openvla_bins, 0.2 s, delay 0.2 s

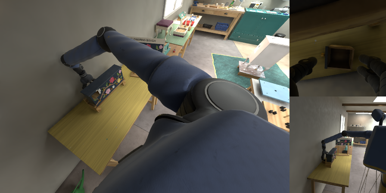R -535 -84 1014, 8 59 80, -70 60 -38, 99, tips 0 -61 177, 15 60 178, -15 60 178. Base. Camera 862, 0 -60 -80

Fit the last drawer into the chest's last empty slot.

127 133 134 128 128 128 166 128 128 128 128 128 128 128 128 128 128 128 128
